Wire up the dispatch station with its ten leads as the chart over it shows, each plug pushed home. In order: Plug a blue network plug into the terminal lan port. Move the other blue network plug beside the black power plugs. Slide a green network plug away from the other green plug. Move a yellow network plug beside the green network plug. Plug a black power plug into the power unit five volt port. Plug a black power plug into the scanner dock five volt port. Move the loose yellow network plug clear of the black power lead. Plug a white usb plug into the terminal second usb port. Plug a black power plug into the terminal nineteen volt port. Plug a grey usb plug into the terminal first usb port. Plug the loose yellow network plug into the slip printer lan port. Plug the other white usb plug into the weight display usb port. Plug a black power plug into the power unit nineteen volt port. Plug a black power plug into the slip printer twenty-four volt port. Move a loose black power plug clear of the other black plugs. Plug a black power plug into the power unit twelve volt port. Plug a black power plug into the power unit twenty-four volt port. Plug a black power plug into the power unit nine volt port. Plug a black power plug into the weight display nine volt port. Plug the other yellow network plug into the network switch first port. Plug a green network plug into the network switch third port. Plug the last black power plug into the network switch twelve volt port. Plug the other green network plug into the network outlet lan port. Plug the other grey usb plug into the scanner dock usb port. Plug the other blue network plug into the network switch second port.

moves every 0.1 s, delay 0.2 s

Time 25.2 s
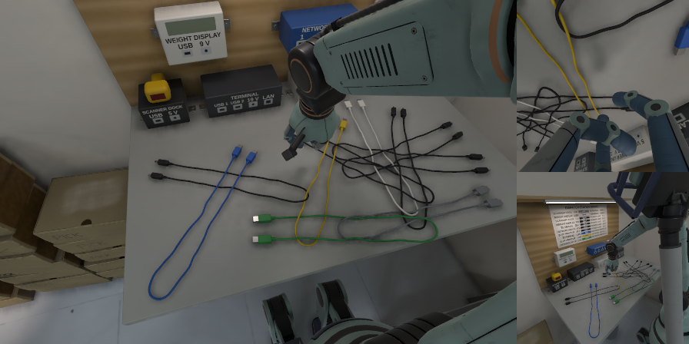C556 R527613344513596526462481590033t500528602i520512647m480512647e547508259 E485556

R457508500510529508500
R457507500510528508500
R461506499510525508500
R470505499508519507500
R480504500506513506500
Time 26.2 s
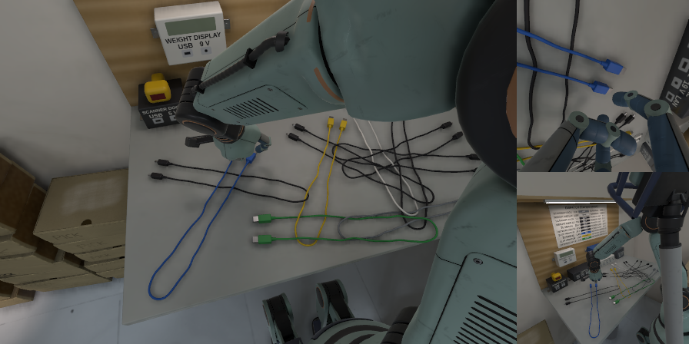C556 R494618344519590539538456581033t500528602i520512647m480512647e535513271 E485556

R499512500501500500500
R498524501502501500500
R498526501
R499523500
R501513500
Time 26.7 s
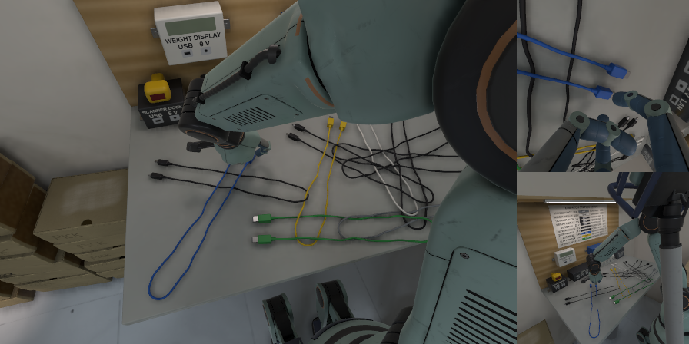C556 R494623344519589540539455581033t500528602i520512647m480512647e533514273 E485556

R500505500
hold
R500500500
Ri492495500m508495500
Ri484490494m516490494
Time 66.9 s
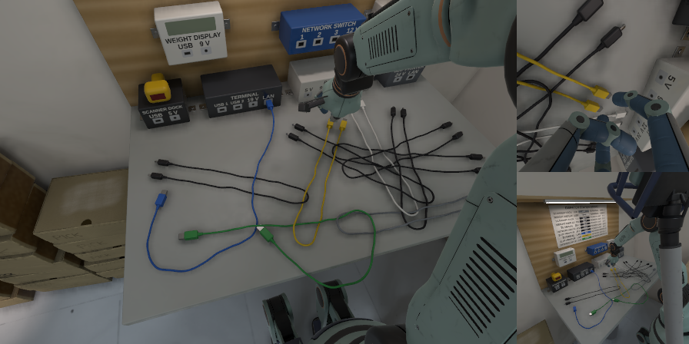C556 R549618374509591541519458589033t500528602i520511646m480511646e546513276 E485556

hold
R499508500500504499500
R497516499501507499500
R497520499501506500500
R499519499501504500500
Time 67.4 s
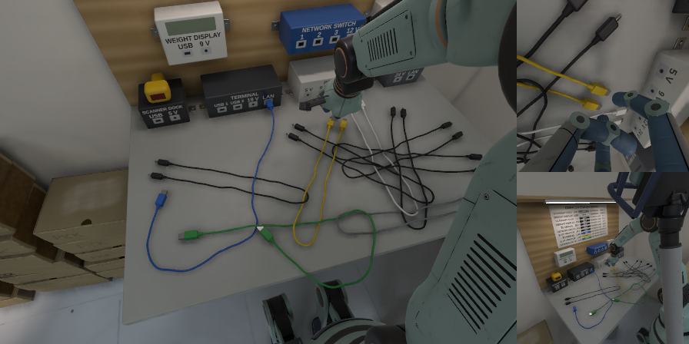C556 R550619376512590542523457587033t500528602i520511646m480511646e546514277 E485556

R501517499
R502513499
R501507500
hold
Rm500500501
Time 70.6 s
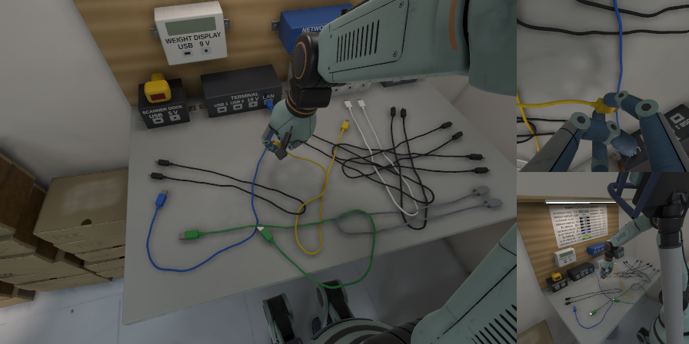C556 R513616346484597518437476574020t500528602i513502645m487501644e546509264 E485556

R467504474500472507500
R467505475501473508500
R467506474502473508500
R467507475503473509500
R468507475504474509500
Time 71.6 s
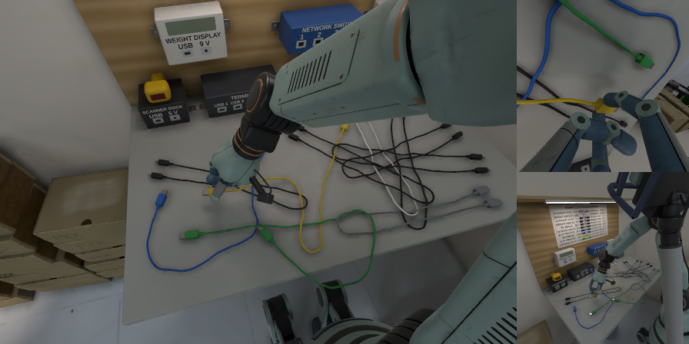C556 R478621318454589493412454489020t500528602i513502645m487501644e543510266 E485556

R498517499
R500511500
hold
hold
hold
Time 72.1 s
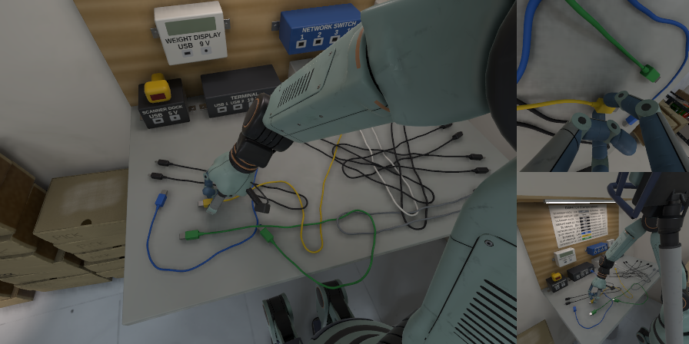C556 R475629316451587490415450480020t500528602i513502645m487501644e540512271 E485556

Ri510506498m490506498
hold
hold
Ri509506501m490507501
Ri501504502m498505503
Ri498503503m502504503
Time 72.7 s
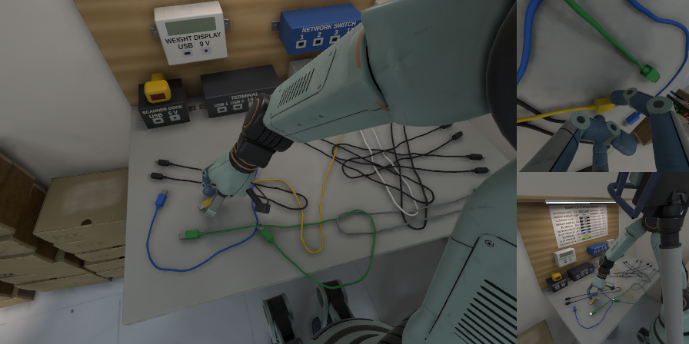C556 R475629316451587490415450480033t500528602i522507643m479506642e540512271 E485556

Ri496501502
Rm503500501
Ri498500500m502500501
hold
hold
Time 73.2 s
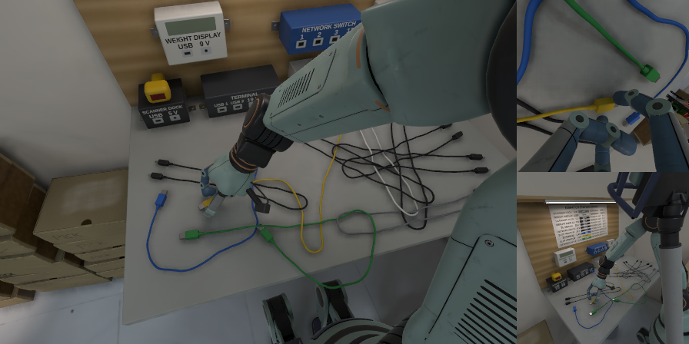C556 R475629316451587490415450480035t500528602i521511646m479511646e540512271 E485556

hold
R501488500
R503476503500502500500
R516476514500507498500
R529481528499512497500
R537487537499515497500
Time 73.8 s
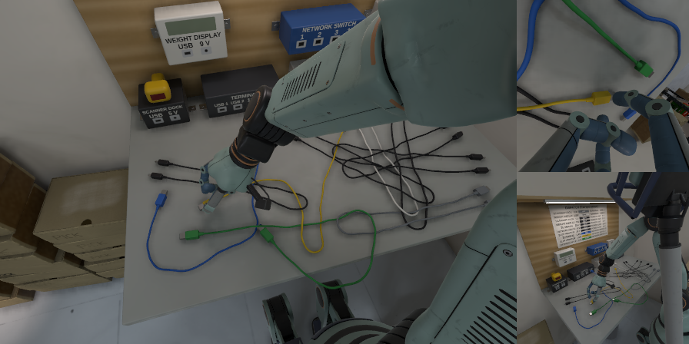C556 R475623316451587491415450481034t500528602i520511646m480511646e542511268 E485556

R541491541499517496500
R542494542499518496500
R544496543500519497500i499500501
R544499543500519498500
R543501543500519498500
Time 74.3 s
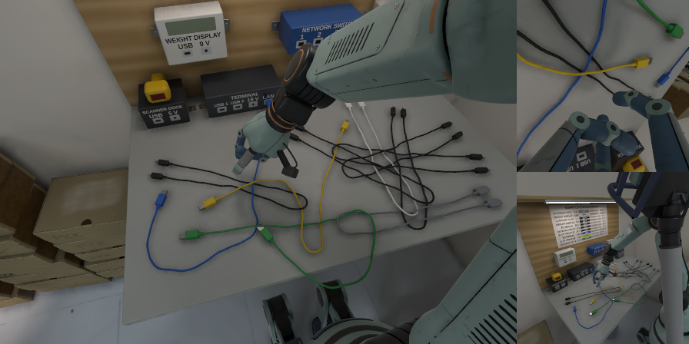C556 R495616336455589503411455507034t500528602i520511646m480511646e545510266 E485556

R543503543501519499500
R543504542501519499500
R541506540501518500500
R537506537501517500500
R530505530501514500500
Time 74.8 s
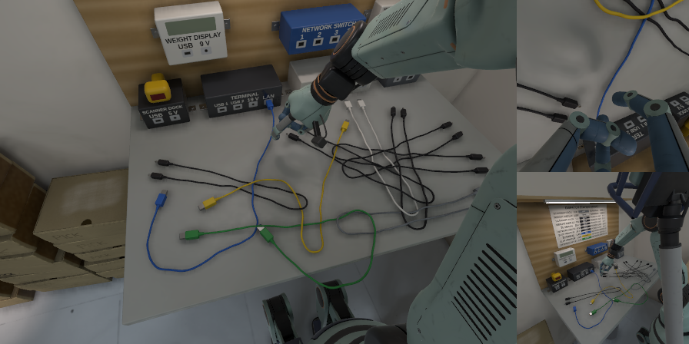C556 R519616359460590517418456537033t500528602i520511647m480511646e546513275 E485556

R520503520501509500500
R510502511501505500500
R504501504
hold
hold
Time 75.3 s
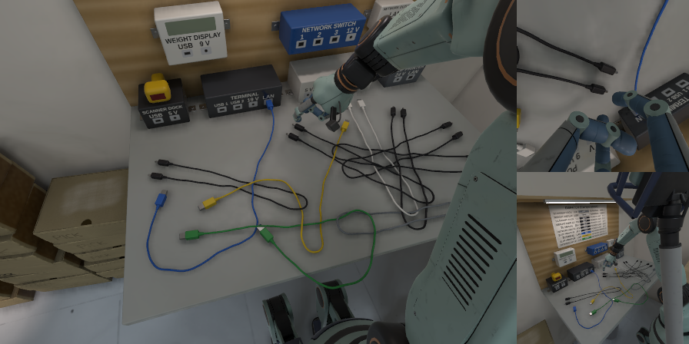C556 R532618373464589526428455553033t500528602i520511647m480511646e549516283 E485556

R500512499501499501500
R500524499
R500526499501499501500
R500522499
R501513500
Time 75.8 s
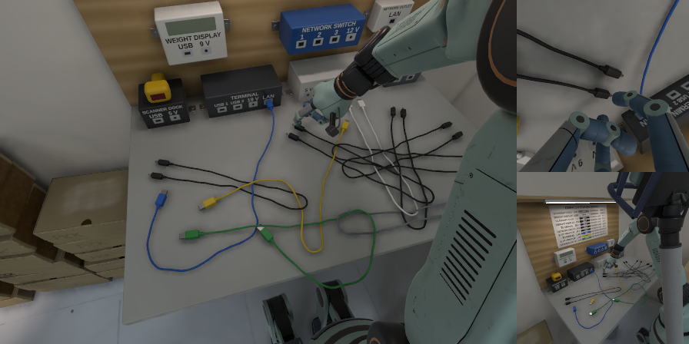C556 R533624373463589527428454552033t500528602i520511647m480511646e549517285 E485556

R500505500
hold
hold
Ri492496500m508495500
Ri483490494m516491495
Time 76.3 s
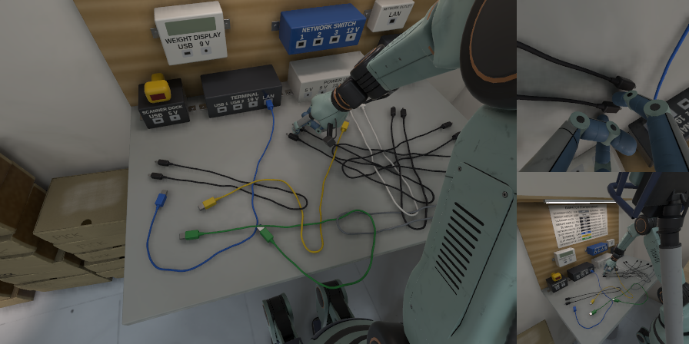C556 R533630373462588527428453552033t500528602i520511647m480511646e549519288 E485556

Ri483490493m517491494
Ri482490490m517490491
Ri480491487m520492489
Ri480493487m519495489
Ri480495488m519497490
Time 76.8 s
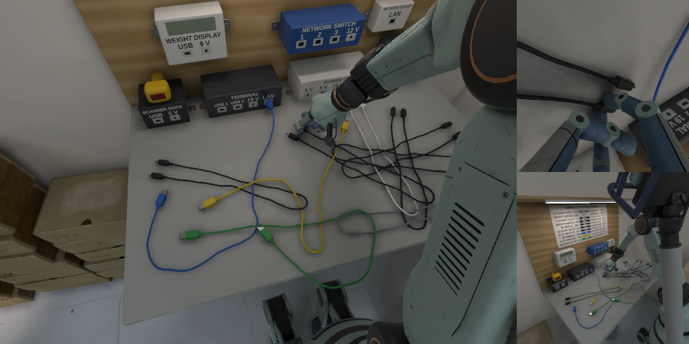C556 R533630373462588527428453552019t500528602i512503645m488502645e549519288 E485556

Ri480497489
hold
hold
hold
hold
R501489501500501500500
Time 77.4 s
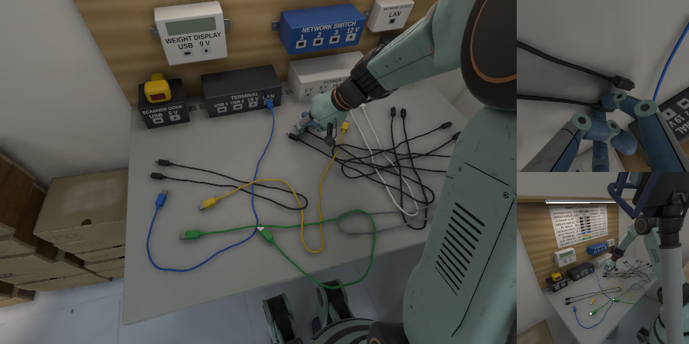C556 R533630373462588527428453552018t500528602i511501644m488501644e549519288 E485556

R502477503500504500500
R507472510500512500500
R512474518499520499500
R515479524499525499500
R516484527501528500500
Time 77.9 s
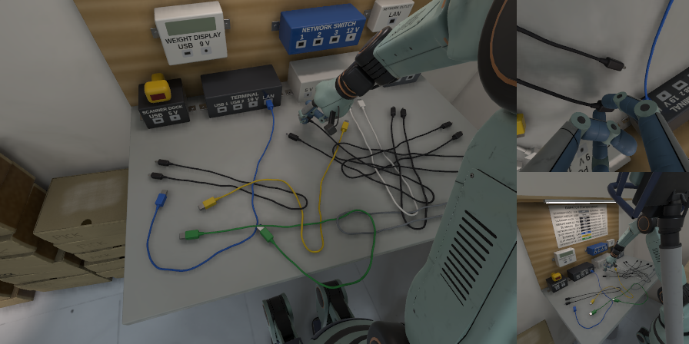C556 R535621376466588532435453560018t500528602i511501644m488501644e549517284 E485556

R516490527502527501500
R516494525502524501500
R513497520502519501500
R509499514503514501500
R505500507
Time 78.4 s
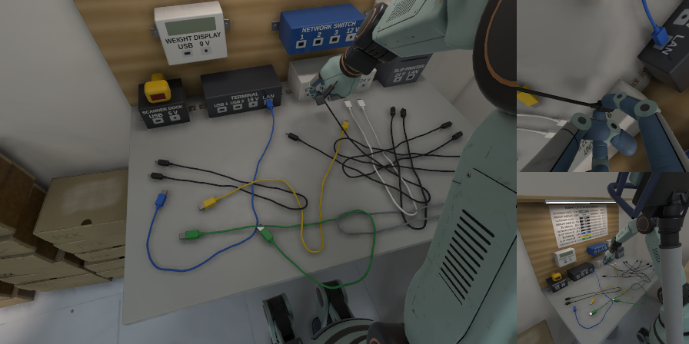C556 R543614389482588544467452581018t500528602i511501644m488501644e549517285 E485556

R502500502501502500500
hold
hold
hold
hold
hold
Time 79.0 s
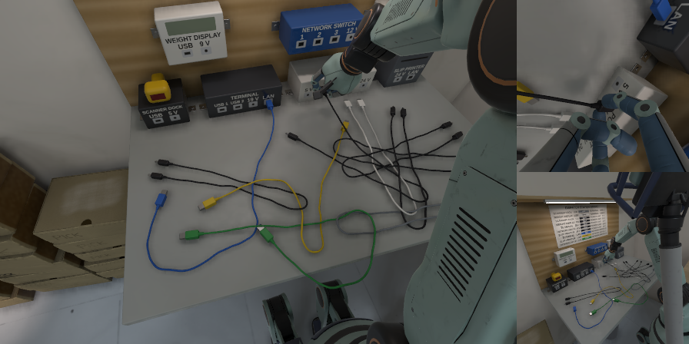C556 R546614393487586549478450583018t500528602i511501644m488501644e549518286 E485556

R496508499500501500500
R492517499500502500500
R489522500500503500500
R488522501500503500500
R490516505
R493509509
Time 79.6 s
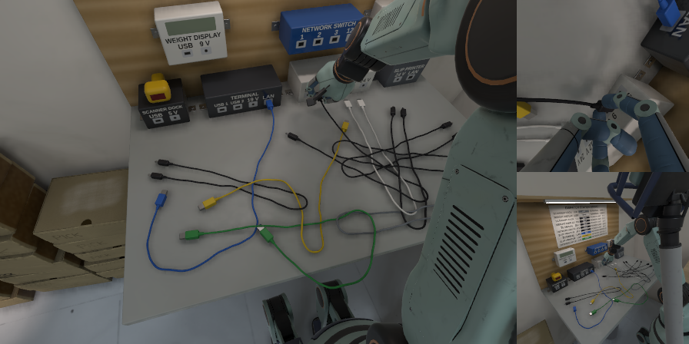C556 R543620393488586549480450584018t500528602i511501644m488501644e548519288 E485556

R497503507
hold
hold
hold
R500500500501501500500
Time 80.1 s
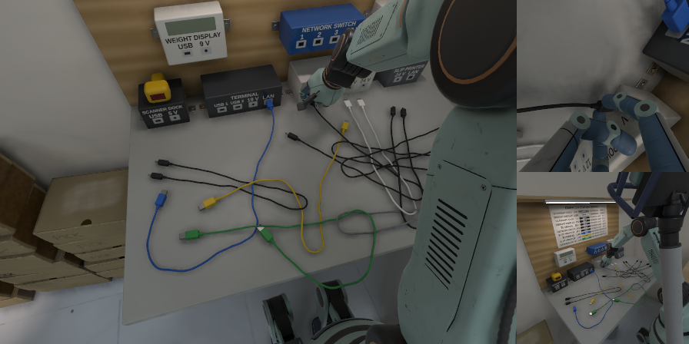C556 R540625395489586549481450584018t500528602i511501644m488501644e547522292 E485556

R500500501502501500500
R499500501502501500500
R499500502
R499500502
R499500503
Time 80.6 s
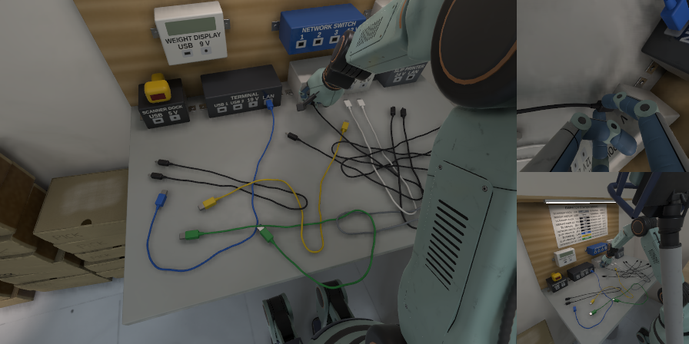C556 R540624396489585551482448583018t500528602i511501644m488501644e547521292 E485556

R499500503
R499500503
R499500503
R499500504
R499500504
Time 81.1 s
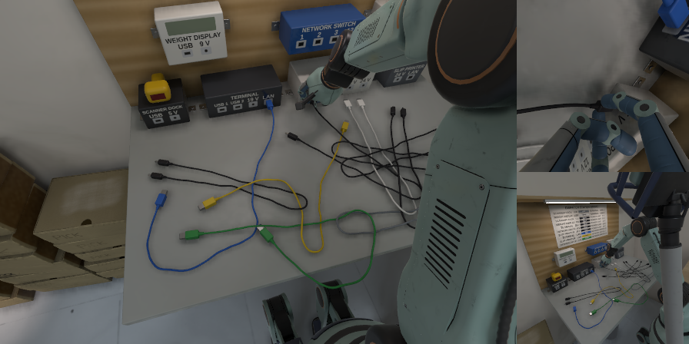C556 R539624397490585551482448583018t500528602i511500644m488500644e546522293 E485556

R499501504
R499501505
R499501506500500502500
R500501506498500508500
R500501507497500512500
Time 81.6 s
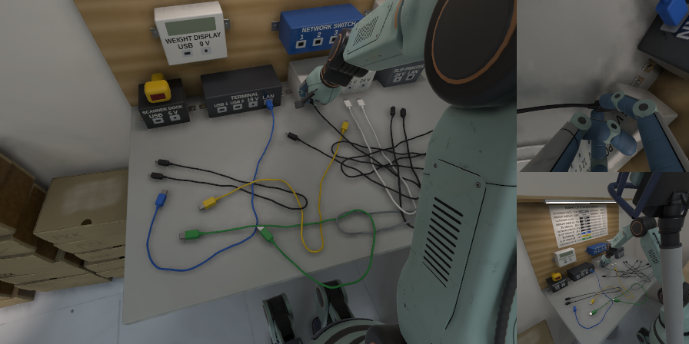C556 R539624398490585551482448583019t500528602i511497643m487498644e546523294 E485556

R499501507500500503500
R497501505503500489500
R496501504504500482500
R497501506504500484500
R498501506502500497500
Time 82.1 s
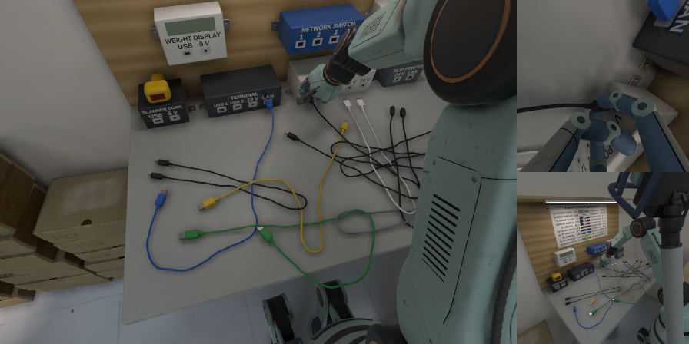C556 R539624399487586550484448584020t500528602i510495642m487496643e546523295 E485556

R499500506499500510500
R500500506498500510500
R499500507
R498501506
hold
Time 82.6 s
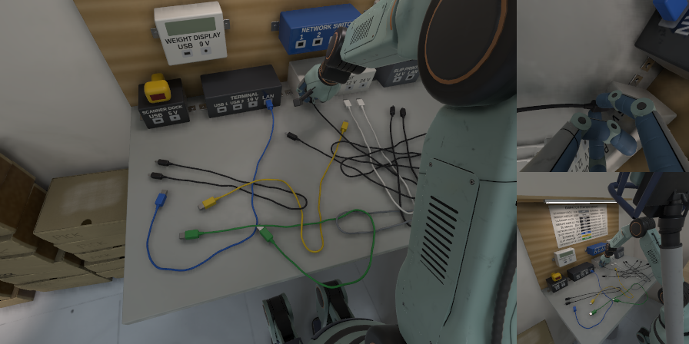C556 R538624400490585551482448584020t500528602i510493641m487495642e546524295 E485556

hold
R499501505499500507500
R499501506498500513500
R499501506500500504500
R497502504503500490500
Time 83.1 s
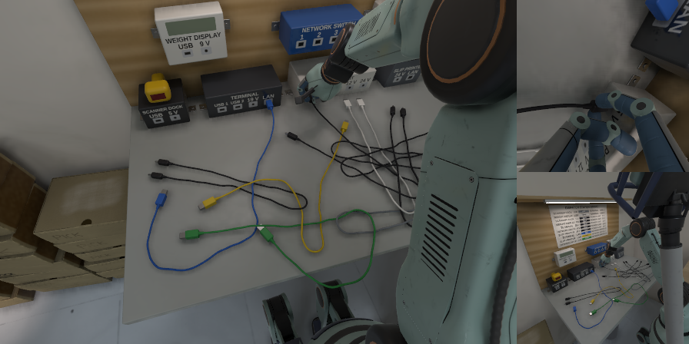C556 R538624400484585549486448585021t500528602i510493641m487494642e547524296 E485556

R496502502504500483500
R497501503504500484500
R499501503501500497500
R500501504498500509500
R501500504498500509500
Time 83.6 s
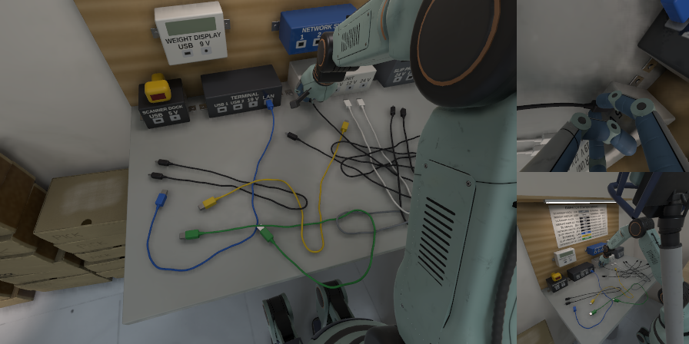C556 R538624401497585553477448582020t500528602i510494641m487495643e544524295 E485556

hold
hold
hold
hold
R499501504
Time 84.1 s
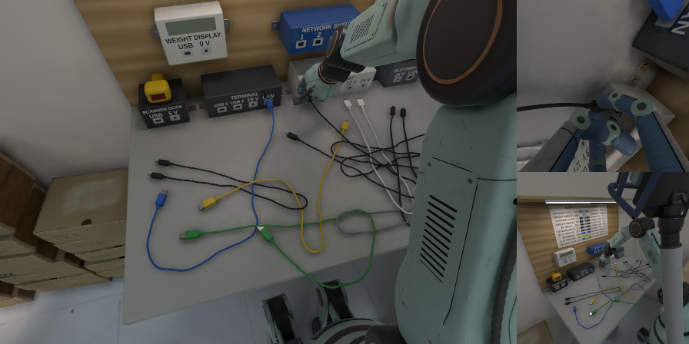C556 R538624401490585551482448584020t500528602i510494641m487495643e546524295 E485556

hold
R499501505
hold
R499501505
R499501504
R500501500
R501501496
R501501496
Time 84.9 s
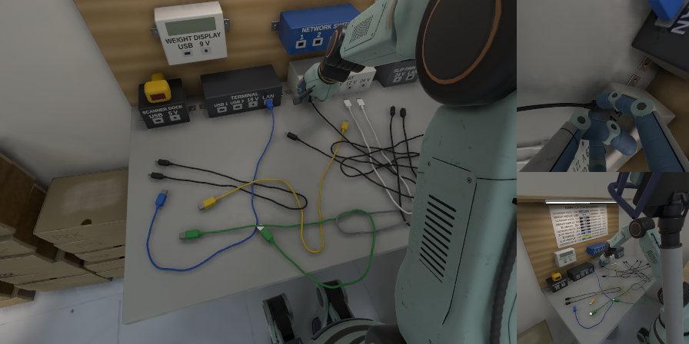C556 R538624401489585551482448584020t500528602i510494641m487495643e546524296 E485556

hold
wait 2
Rt500500499i501503500m500503499
Ri510506499m490506499
hold
R500500500t500500501i510505498m490505498
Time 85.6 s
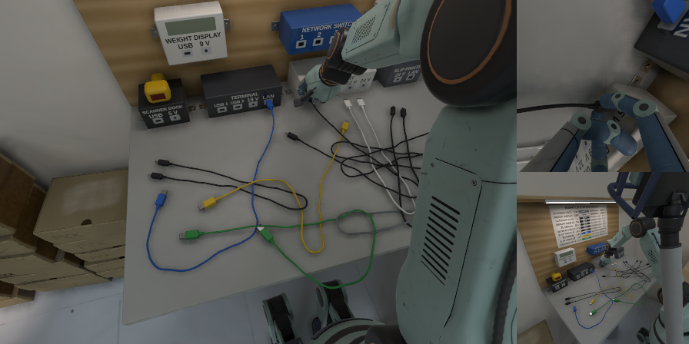C556 R538624399489585551482448584020t500528602i512499643m486500644e546523294 E485556

Ri507507502m496506501
Ri501506504m501505503
Ri498505505m504504504
Ri496502503
Rm503500501
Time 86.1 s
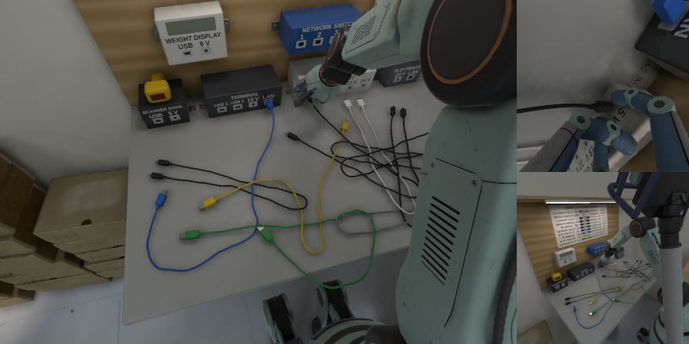C556 R538624399489585551482448583035t500528602i522509645m478509645e546523294 E485556

Ri496502501
Ri496502500m501500500
Ri496503500
R500499499i498504500
R502491492500499500500i501504500
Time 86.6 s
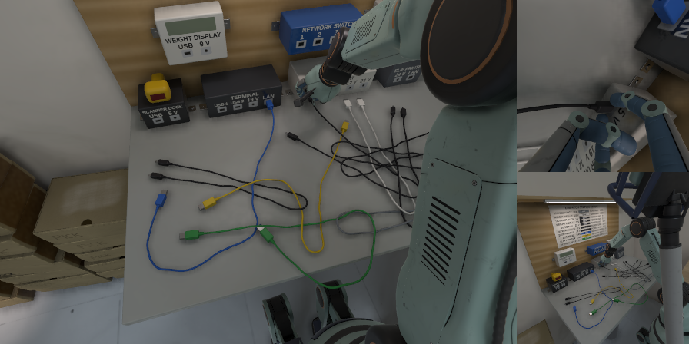C556 R538624399489585551482448583030t500528602i517510647m481510646e546523294 E485556

R503483482500497500500i504503500
R500482467498489499500i504499500
R496484457496480497500i502498500
R492488454495474497500i500498500
R488494456495472498500
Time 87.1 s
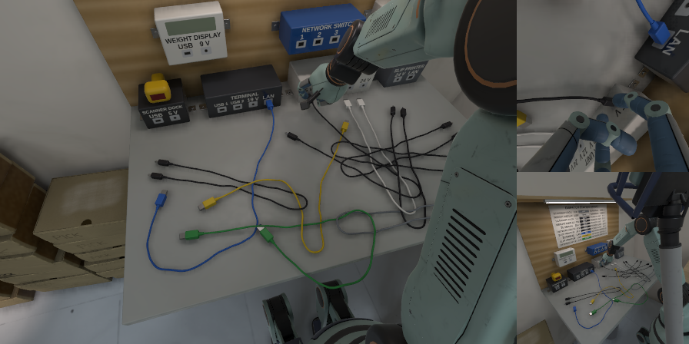C556 R538618389485586548472449582032t500528602i519512647m481510646e547518287 E485556

R483500461496472499500
R480504467497473500500i500499500
R480506476498478501500
R484507485498485501500
R491505492499492500500
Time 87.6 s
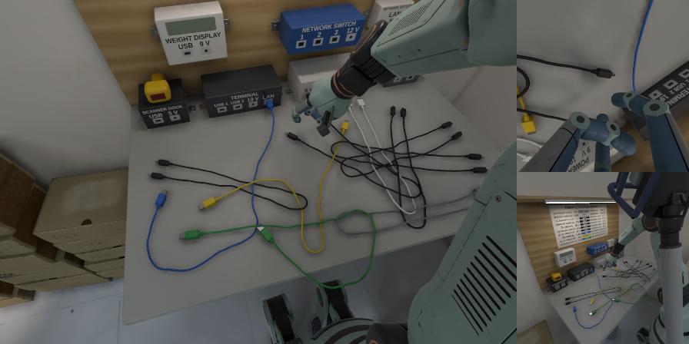C556 R530617368468589532435455561031t500528602i518511646m481510646e548513275 E485556

R497502498
hold
hold
R501508501500498501500
R501516501501497502500
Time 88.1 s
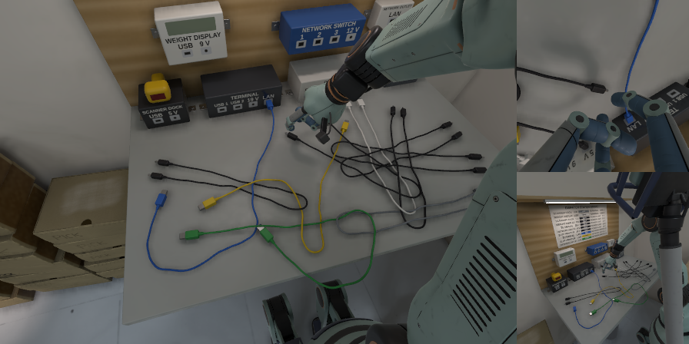C556 R527618364465590527429456555031t500528602i518510646m481510646e547513275 E485556

R501519501501498502500
R501520500501498502500
R500518499
R500515500
R500508500
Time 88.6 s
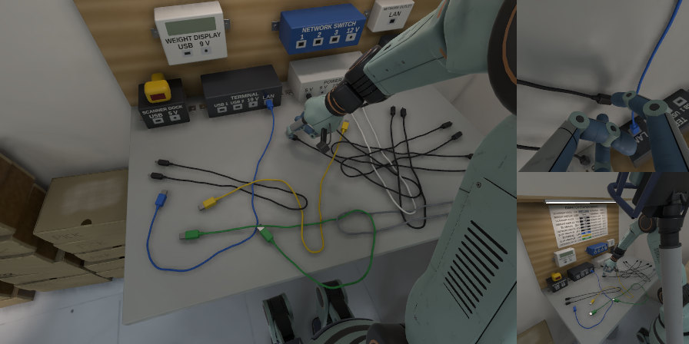C556 R527627365461588527428453552031t500528602i519510646m481510646e548515281 E485556

hold
hold
hold
Ri492495500m509496500
Ri484491494m516491494
Ri483491493m517491493
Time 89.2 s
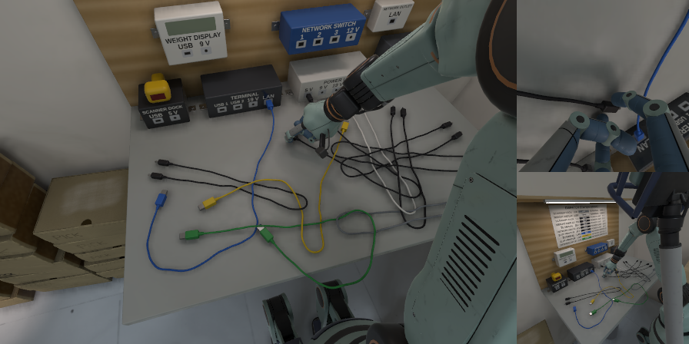C556 R527630364461588527428453551031t500528602i519510646m481510646e548516283 E485556

Ri481490490m518490490
Ri479492487m521492487
Ri479495487m520494488
Ri480497488m520496489
Rm520497489
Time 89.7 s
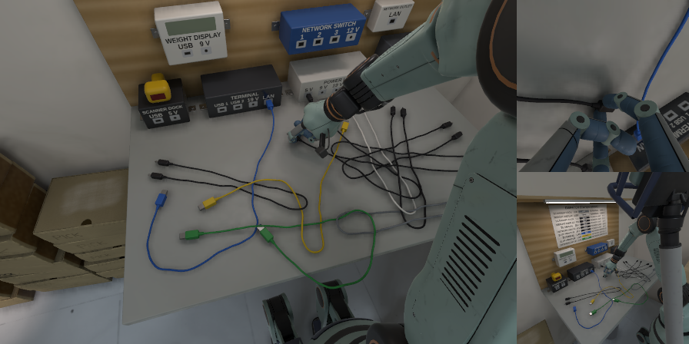C556 R527630365461588527428453551019t500528602i512502645m488502645e548516283 E485556

Rt500500499
hold
hold
hold
R498489500500499500500
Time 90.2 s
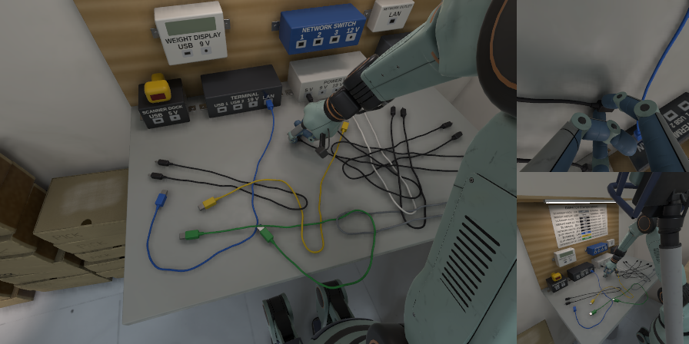C556 R527630365461588527428453551018t500528602i511501644m488501644e548516283 E485556

R493478498500497500500
R475476493499491500500
R457481489499484500500
R446487487499480501500
R443490486499479502500
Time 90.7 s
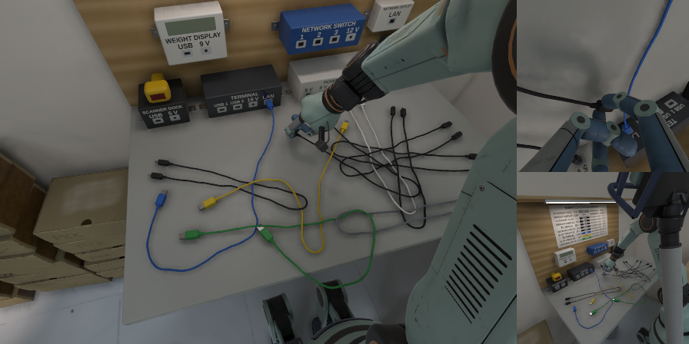C556 R522623363460588524425453547018t500528601i511501644m488501644e547514279 E485556

R442491486500481503500
R442493486500483503500
R445495487500486503500
R449497489500490502500
R451498489500493501500
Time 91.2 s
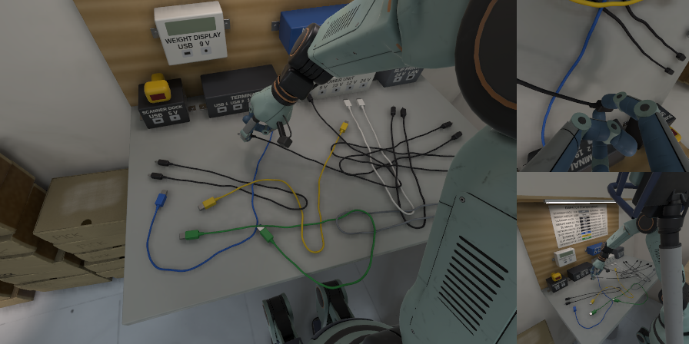C556 R492617355452587508415451519018t500528601i511501644m488501644e541515280 E485556

R451499488500495501500
R450499488500495501500
R452499489500495501500
R451500489500495501500
R453500490
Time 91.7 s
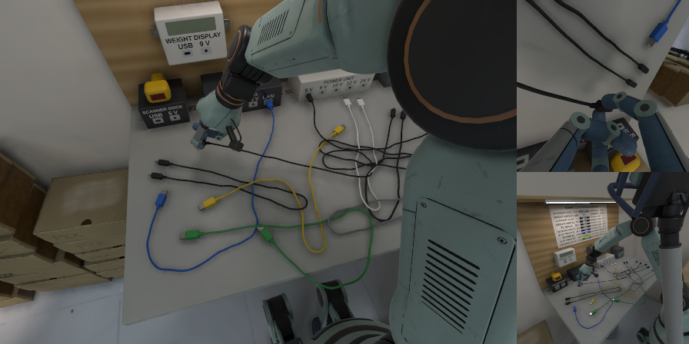C556 R464616349450587501413450507018t500528601i511500644m488501644e533518283 E485556

R464498497499505498500
R478497504498514496500
R493497511499522495500
R503498515499527494500
R506497517499529495500
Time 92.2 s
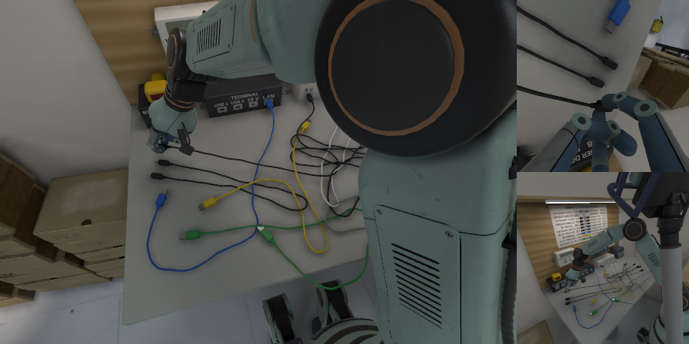C556 R443615346453588502412453512018t500528601i511500644m488501644e524522285 E485556

R506497518500530496500
R506498517501530497500
R506499517503530498500
R507499518504530500500
R507499518504529501500
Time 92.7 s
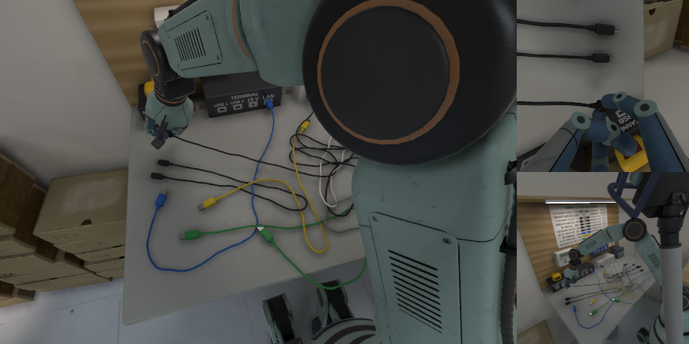C556 R446614355467592522427460556018t500528601i511500644m488501644e523522284 E485556

R506499517505529502500
R505500516506527503500
R504500512505520503500
R503500508503514502500
R502500504502507501500
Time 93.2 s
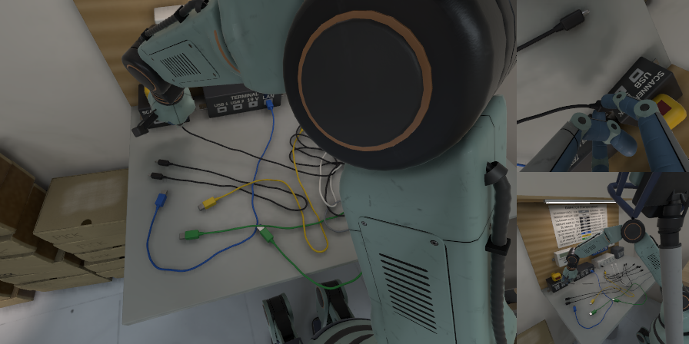C556 R450614365482588543466453582018t500528601i511500644m488501644e520523284 E485556

R501500501501503500500
hold
hold
hold
R495508501501501500500
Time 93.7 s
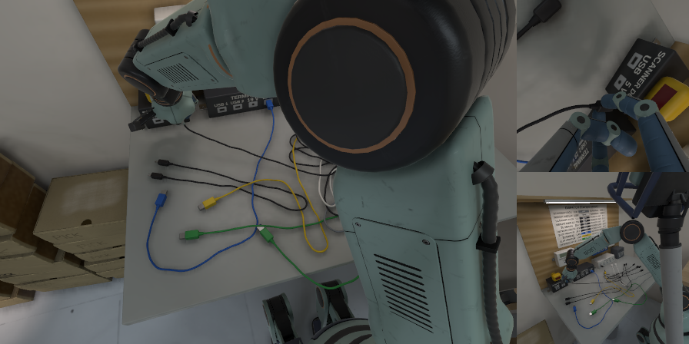C556 R451614367487587548478450584018t500528601i511500644m488501644e519524284 E485556

R489517501502503500500
R485523501502505500500
R484523502503505500500
R488517506502504500500
R492509509501502500500
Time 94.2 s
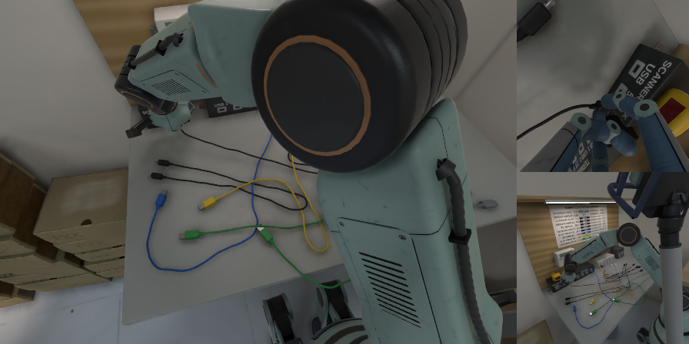C556 R447620368489586550482449584018t500528601i511500643m488501644e514527286 E485556

R496503507
hold
hold
hold
hold
